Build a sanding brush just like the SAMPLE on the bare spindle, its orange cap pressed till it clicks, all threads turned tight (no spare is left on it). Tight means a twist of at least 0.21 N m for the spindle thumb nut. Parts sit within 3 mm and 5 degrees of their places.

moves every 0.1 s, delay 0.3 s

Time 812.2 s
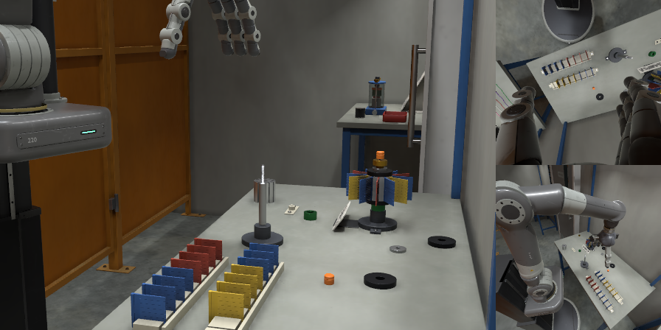C512 R482509527500600500561500579152t500408676i530590678m500590678r470590678e390418558

hold
Ri500503499r500503499
Ri500513494r500513494
Ri500520490r500520490
Ri500527483r500527483
Ri500521485r500521485
Ri500513490r500513490
Ri500507494r500507494
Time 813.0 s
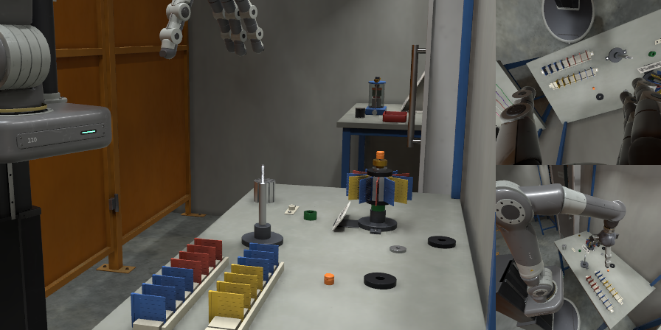C512 R482509527500600500561500579152t500408676i530606671m500590678r470606671e390418558

hold
Rt500501500m500499500
R502504504500496500500t500509500m500491500
R506510511501490501500t500512500m500488500
R510516518501485502500t500511499m500489499
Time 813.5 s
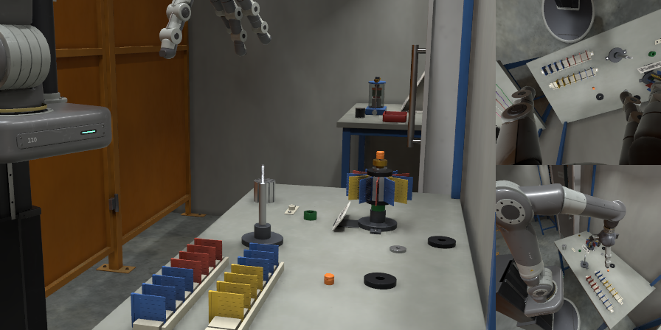C512 R482509527500600500561500579152t500407676i530624657m500590678r470624657e390418558

R513519522501482503500t500509499m500490499
R513521524501480503500t500507500m500489500
R513522524502479503500t500507500m500488500
R514522525502478503500t500507500m500488500
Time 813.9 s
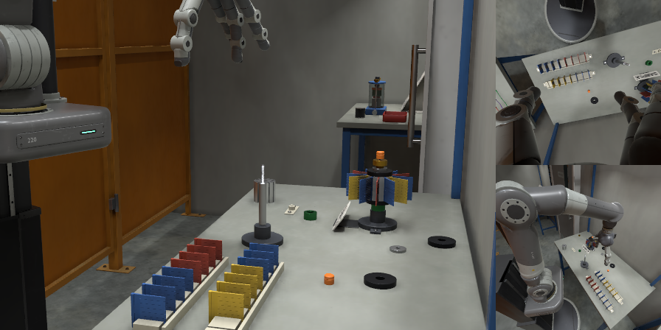C512 R484513531498600501550500587136t500419676i530625657m500578678r470625657e393418557

R515522525501478502500t500507500m500488500
R514522525500479502500t500508500m500488500
R513522525500479503500t500508499m500488500
R514522525500478503500t500509500m500488500
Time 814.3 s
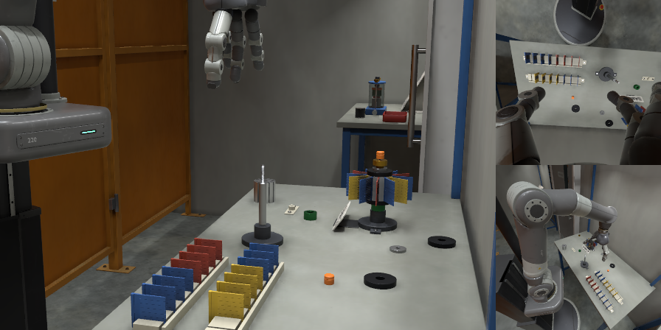C512 R490523542492600501519500598113t500427676i530625657m500563678r470625657e403420553

R514523526500478503500t500509500m500488500
R514523526500479502500t500510500m500488500
R513522526499479502500t500510500m500488500
R514522525499479502500t500510500m500489500
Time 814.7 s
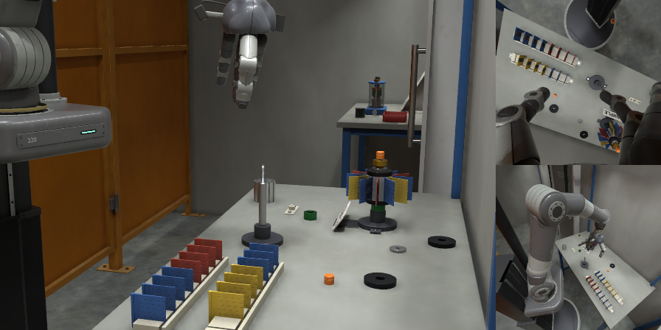C512 R496533553488599498485500599089t500436676i530625657m500549678r470625657e415423551

R514522526499478503500t500511500m500495500
R514522526498478502500t500511500m500497500
R513522526498479502500t500512500
R513522525498479502500t500512500
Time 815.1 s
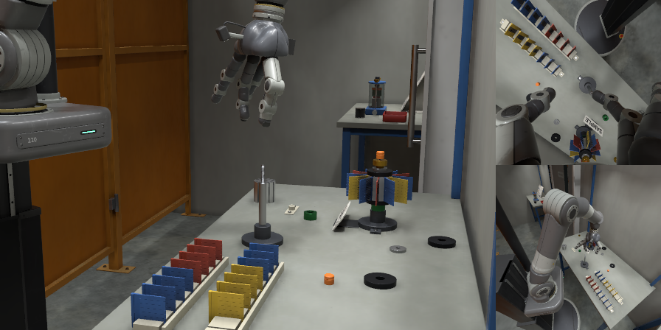C512 R502543565485598492454500589064t500447676i530625657m500534678r470625657e428428551

R513523525498478501500t500502499i500499501m500495499r500499501
R513523526498478501500t500509498i500495504m500483496r500495504
R513522526497479501500t500503500i500500501m500498500r500500501
R513522526497479501500t500512498i500497503m500490497r500497503
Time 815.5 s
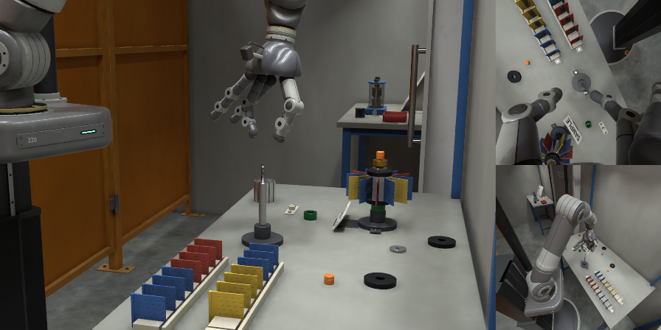C512 R508553576484597484427500568048t500460676i530625657m500532678r470625657e441435554

R513522526497478501500t500502501i500503498m500509502r500503498
R512522525497478500500
R512522525497479499500
R513522525497478499500
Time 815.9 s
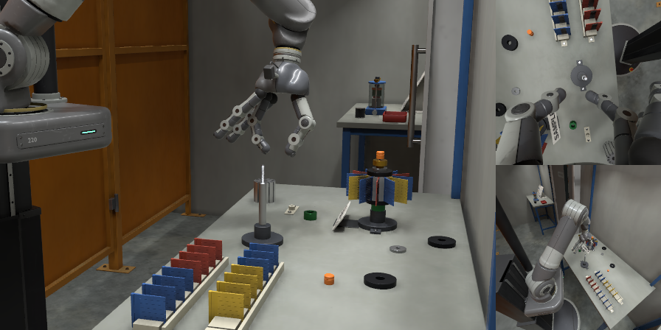C512 R514563588488596475408499540033t500466675i530623658m500523676r470623658e452444561

R513522525497478500500
R512523525497479500500
R512523525497479499500
R512522526498478498500
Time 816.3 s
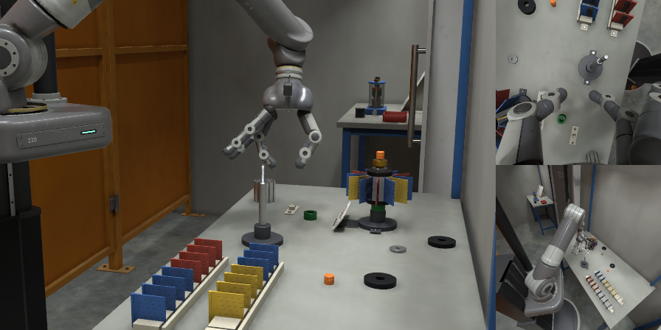C512 R520573599497595468400500507040t500467676i530624658m500530678r470624658e459452569

R512522526498478498500
R512522525497478498500
R512522524497478498500
R512521523498479498500
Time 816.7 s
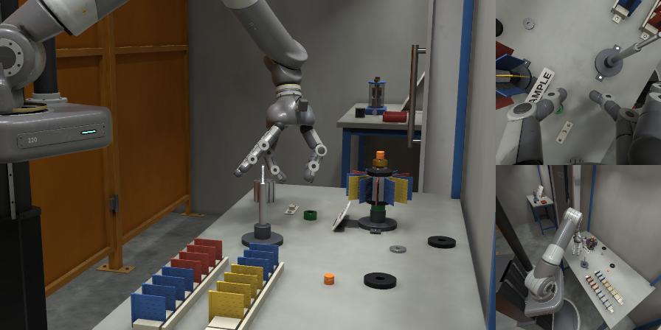C512 R526584611509593464403499474040t500467676i530624658m500531678r470624658e464461578

R511519521499481497500
R508516518499485497500
R506511513499489498500
R504506507500493499500
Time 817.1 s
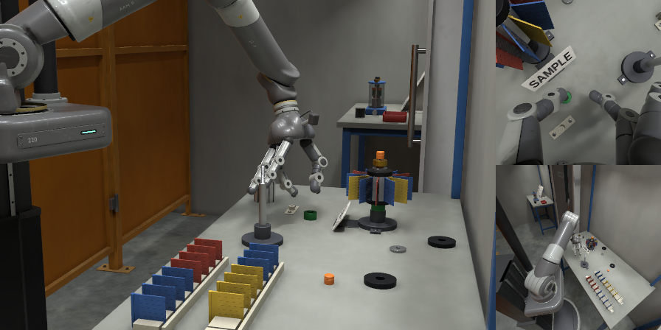C512 R532593622522591465417499444040t500467676i530624658m500531678r470624658e466469587

hold
R500500499
R500499500
hold
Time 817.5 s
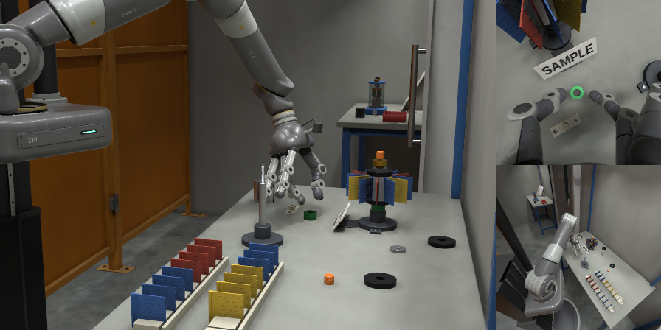C512 R535599628530590469429499430040t500467676i530624658m500531678r470624658e467473590

R501506499
R501515499
R501519499
R501517500t500501500m500499500
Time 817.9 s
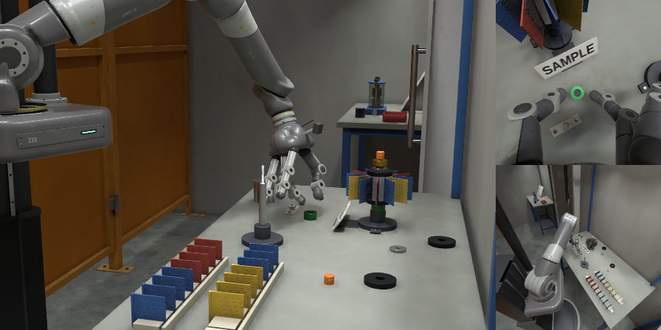C512 R535599628531590469429500429040t500467676i530624658m500531678r470624658e467472590

R500512500t500506500m500495500
R500507500
R500504500t500506500m500495500
Rt500506500m500495500
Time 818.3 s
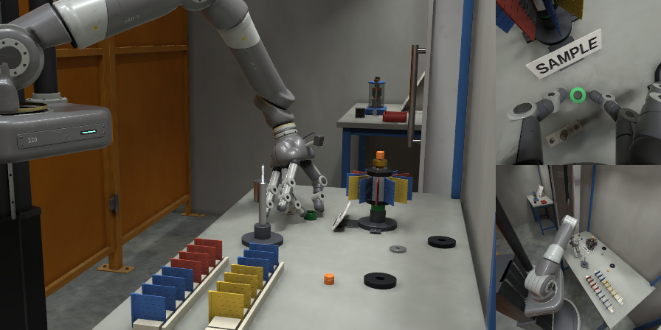C512 R536607628531590469429500430039t500467676i530624658m500530678r470624658e469477592

Rt500506500m500499500
Rt500504499m500493498
Rt500511495i500497503m500482493r500497503
Rt500517493i500493506m500471488r500493506
Rt500518493i500490508m500471488r500490508
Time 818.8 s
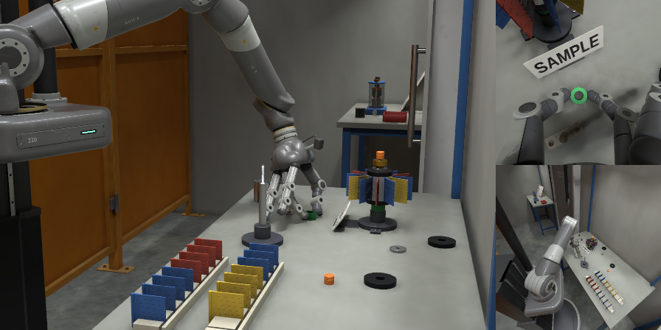C512 R536608628531590469429500429028t500474677i530624658m500526679r470624658e469479592

R499494500500501500500t500518493i500492507m500471488r500492507
R499485500500503500500i500492506r500492506
R498477497500508500500i500493505r500493505
R495473492500513500500
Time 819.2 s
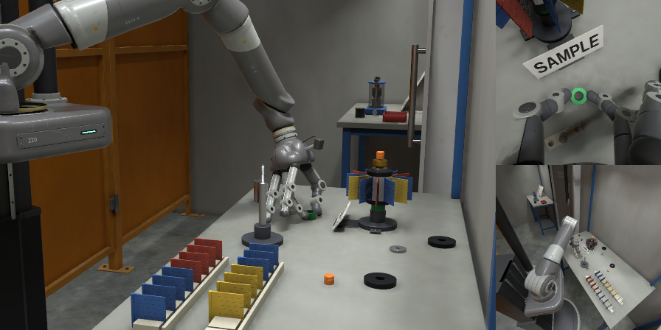C512 R536608627531590469429500430025t500475675i530616664m500524677r470616664e469479592

R493472488500516500500
R489473484500518500500
R487474480499519500500
R486475478499519501500
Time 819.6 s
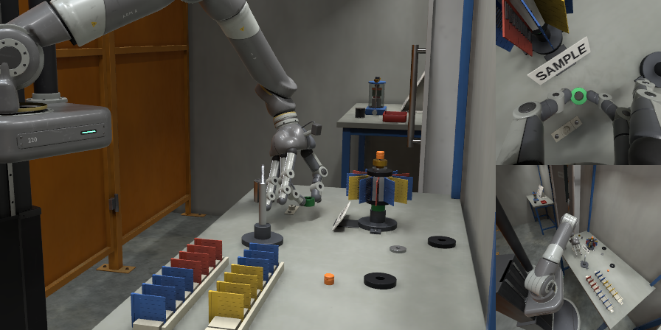C512 R534598625526590465419500441025t500476675i530606671m500524677r470606671e467474591

R486477477500519501500
R485478476500519500500
R484478476499519501500
R485478476499519501500
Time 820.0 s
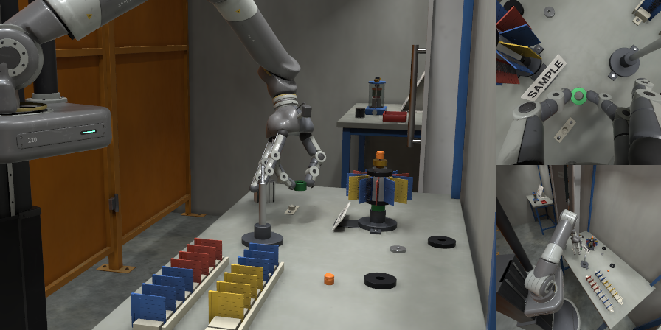C512 R528586616515590459406500466025t500476675i530606672m500524677r470606672e464466588

R485479476500520501500
R485479475500520501500
R485479475499519501500
R485479475499519500500
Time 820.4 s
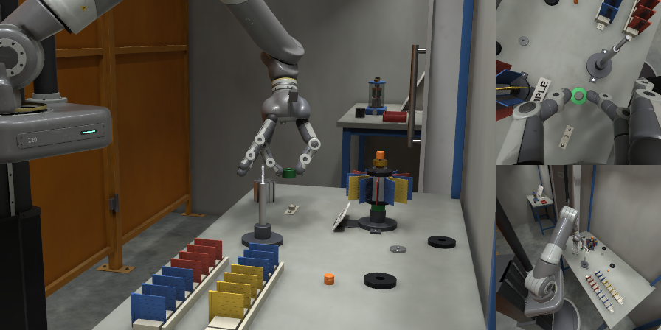C512 R521577606503590457400501494025t500476675i530606672m500524677r470606672e461458582

R485479477500518500500
R486480477500517501500
R489484481499514501500
R492489488499510501500
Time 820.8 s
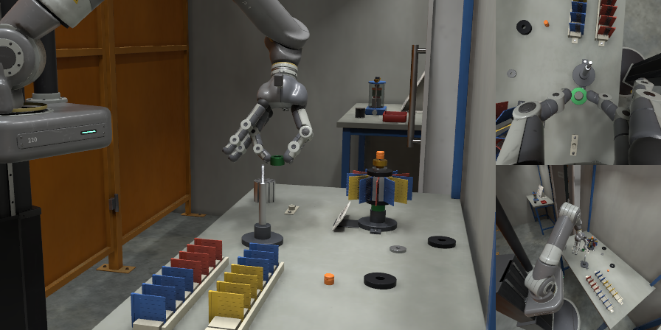C512 R514567595491590458403501524025t500476675i530606672m500524677r470606672e456451575

R495494494500506501500
R499498497
hold
R500500500
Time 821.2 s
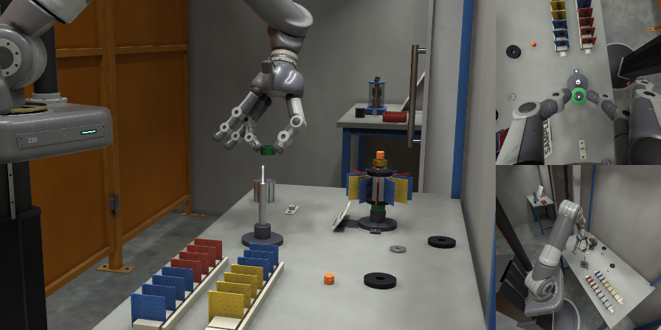C512 R510561588482590460409500542025t500476675i530606672m500524677r470606672e452445571

hold
R497502493499500500500
R494507484
R494511483499500500500
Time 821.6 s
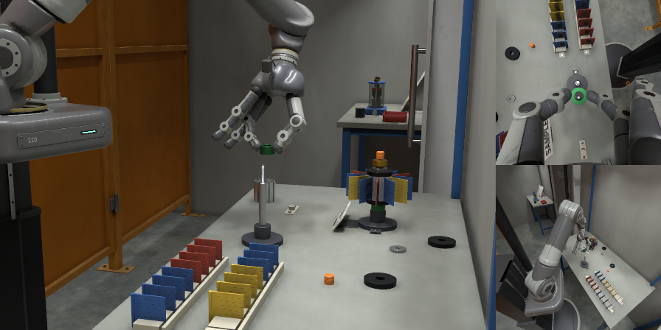C512 R509561588481590460409500542025t500476675i530606672m500524677r470606672e452445570

R496513488
R498518495
R499525499
R500526500
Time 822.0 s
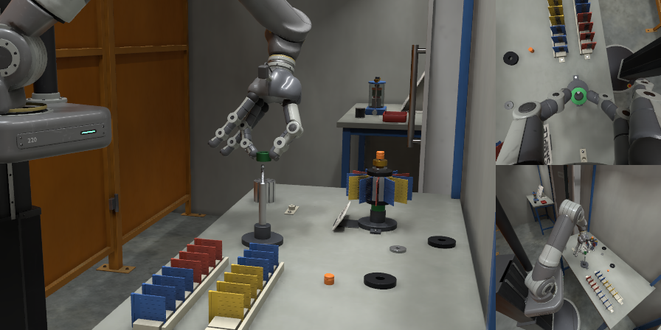C512 R507564582481589459409500542025t500476675i530606672m500524677r470606672e452445568

R500521500
R500519500
R499522500e511513499
R500528500e513516499
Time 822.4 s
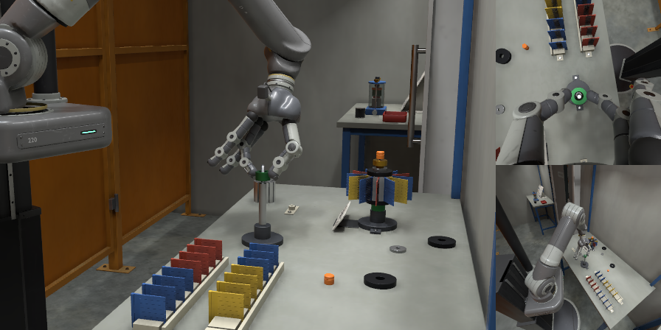C512 R507575581481589459409500542025t500476675i530606672m500524677r470606672e456449569

R500534500
R500533500
R500529500
R500522500
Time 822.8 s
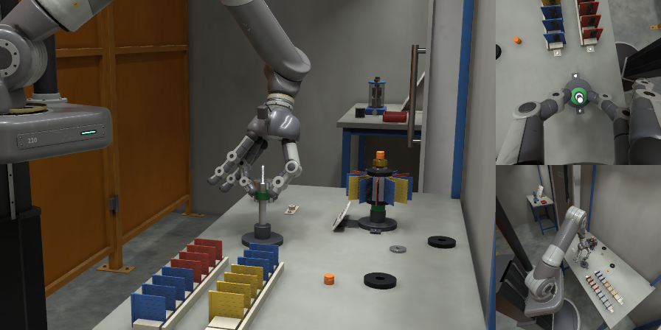C512 R507586581481589459409500542025t500476675i530606672m500524677r470606672e461455569

R500514500
R499507500
hold
hold
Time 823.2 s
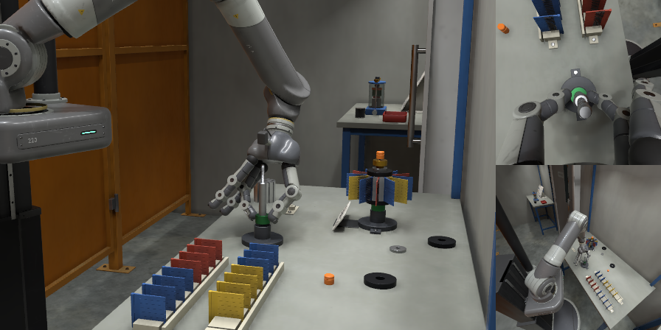C512 R507598582481589459409500542025t500476675i530606672m500524677r470606672e467463570

Rt500515495i500503498m500473490r500503498
Rt500503501i500505496m500485497r500505496
Rt500477508m500517507
Rt500448505i500513491m500544507r500513491
Rt500440499i500519485m500561500r500519485
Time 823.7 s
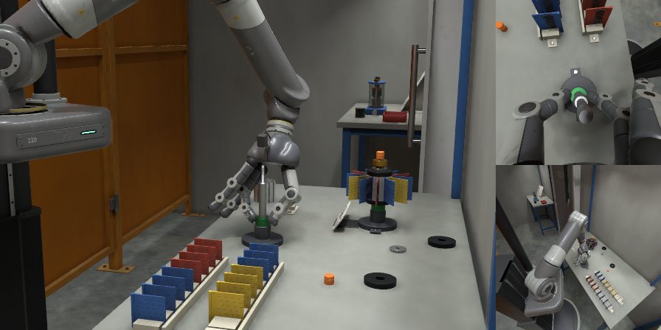C512 R507599582481589459409500542025t500475676i530606672m500524677r470606672e467463570

Rt500452493i500519485r500519485
Rt500476494i500512490m500527493r500512490
Rt500489496i500505496r500505496
Rt500494498i500502498r500502498
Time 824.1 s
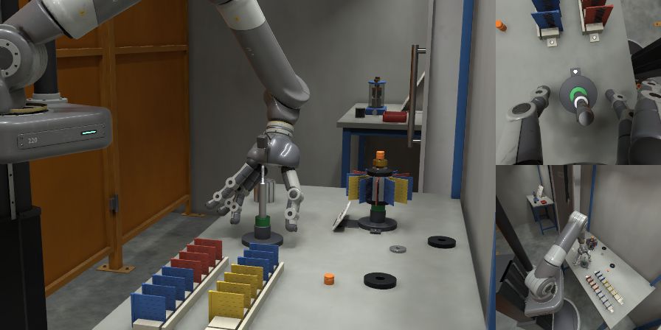C512 R507599582481589459409500542124t500425682i530617664m500573684r470617664e467464570

R500497500500501500500t500502498m500497499
R501485499501504499500t500510499m500489500
R501471498503508498500t500510499m500489500
R502459496504512498500t500510499m500489499
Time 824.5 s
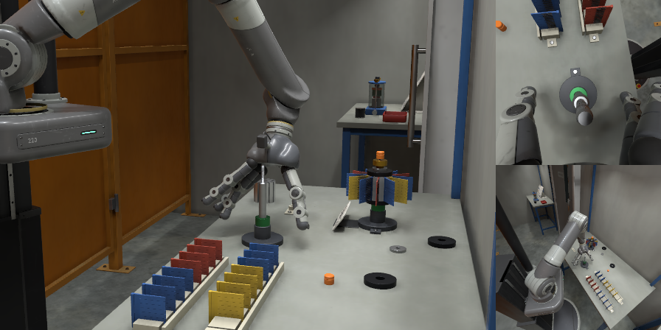C512 R507599582481589459409500542152t500408677i530624657m500590678r470624657e467464570

R504453494504514498500t500508499m500490499
R507452491504514497500t500507500m500489500
R511454487505515497500t500506500m500488500
R517458480505515497500t500507500m500487500
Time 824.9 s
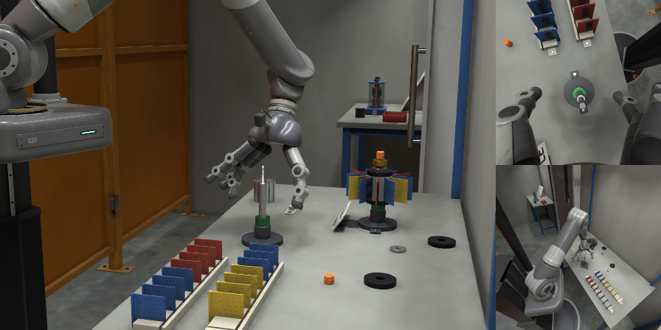C512 R508585581479592466416501555130t500421676i530625657m500575678r470625657e462456566

R523467472504515497500t500507500m500488500
R528481466503515497500t500508500m500488500
R531494463503514496500t500508500m500488499
R532507462503514496500t500509500m500488494
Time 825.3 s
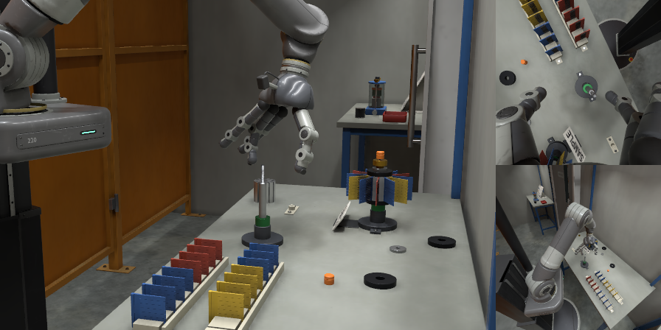C512 R514565574478595478431501572107t500429676i530625657m500560678r470625657e454446558

R531515462503515495500t500510500m500495499
R530521464503515495500t500510499m500496496
R529523465502514494500t500510500
R529524465502514494500t500509498
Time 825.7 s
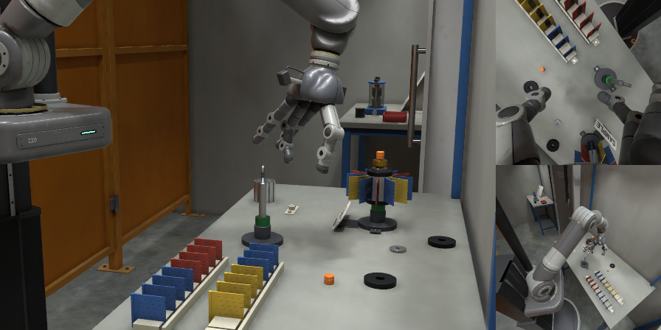C512 R528564558479597487449500586083t500438676i530625657m500544675r470625657e456449550

R528525466502514494500t500503499i500499501m500499499r500499501
R528527467502514493500t500505500i500496503m500492498r500496503
R527529468501514493500t500505495i500499500m500501500r500499500
R525531470500515493500t500508499i500499501m500495499r500499501
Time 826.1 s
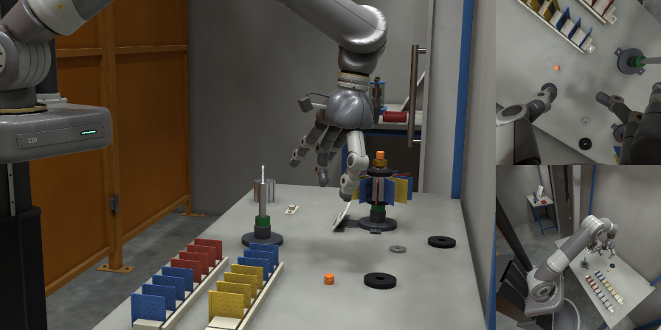C512 R541574543484599495470500595069t500449675i530625657m500542672r470625657e463459541

R523534473500514493500t500512498i500495504m500489497r500495504
R518536479500513493500t500501497i500502499m500504501r500502499
R513535484500511494500m500508502
R508528491500508495500
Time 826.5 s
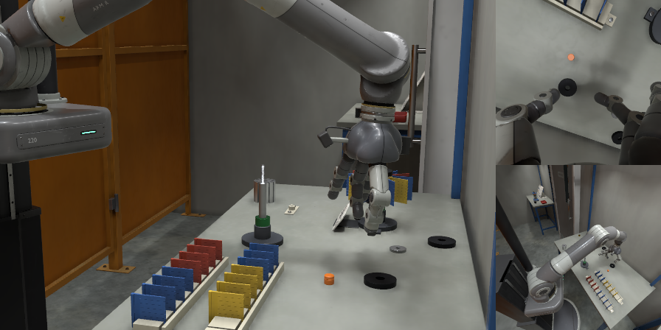C512 R553587529492600499492500600058t500456673i530623658m500537671r470623658e469472534

R503519497499506497500
R500510500499503498500
hold
hold
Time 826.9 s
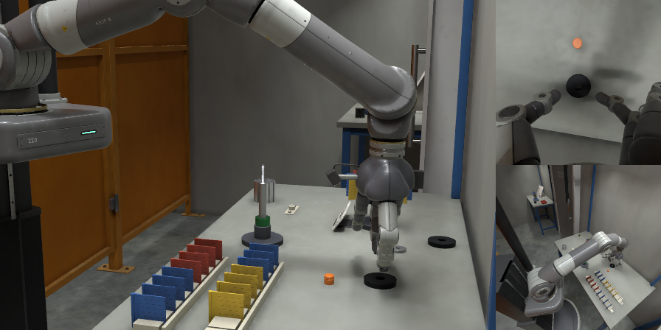C512 R558601523499600500508500600062t500456670i530625657m500542672r470624657e473483530

R500501500
R500507501
R501513501
R501515500
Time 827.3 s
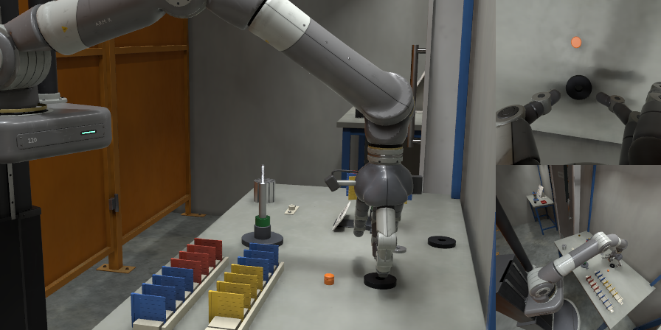C512 R558602523500600500509500600063t500456670i530624657m500542672r470624657e473483530

R500512500
R499510500
R500508500t500502498m500496494
R500505500t500505492m500495493
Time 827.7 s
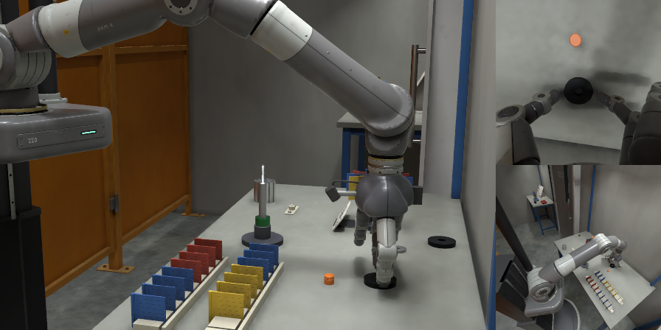C512 R559608523500600500509500600063t500456670i530624657m500542672r470624657e474487530

R500503500m500496492
R500503500t500503494m500496493
R500502500t500501497m500496495
R500502500t500501498m500500499
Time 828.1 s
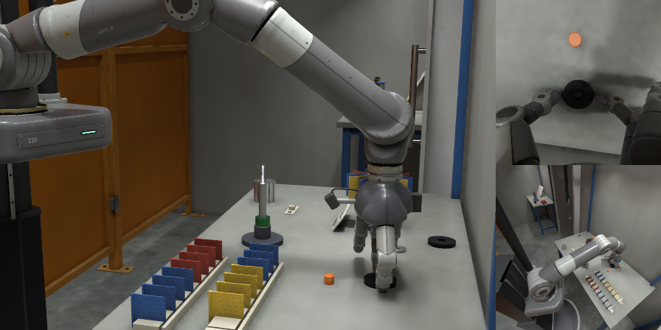C512 R558611523500600500509500600055t500459665i530624657m500538666r470624657e475489530

Rt500502502m500497500
Rt500500505i500498501m500495499r500498501
R500500500t500501503i500497503m500493497r500497503
R500499500t500502500
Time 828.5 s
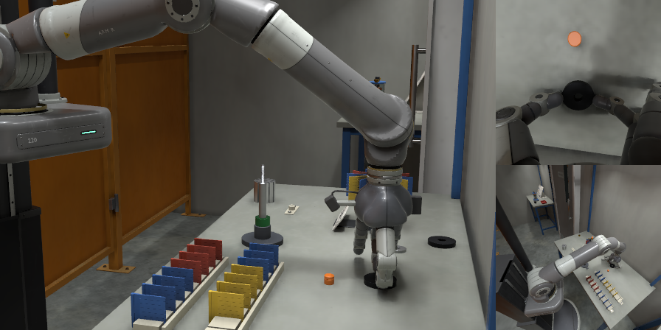C512 R559612523500600500509500600050t500462660i530624657m500535661r470624657e475490530

Ri500500499m500495498r500500499
R499499500i500500499r500500499
Rt500503499
R500498500t500504497m500495499
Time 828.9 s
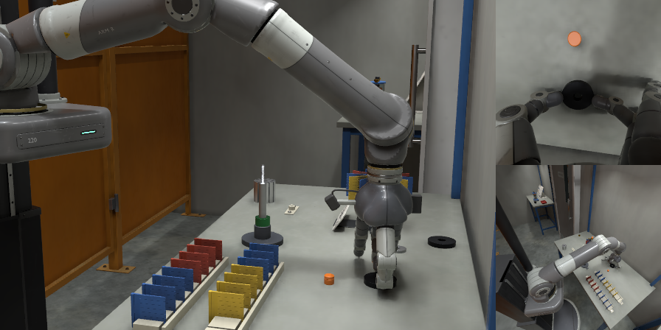C512 R559611523500600499509500600048t500461663i530620662m500533660r470619662e475489530

hold
R500499499
Rt500504497i500505496m500493498r500505496
R500499500
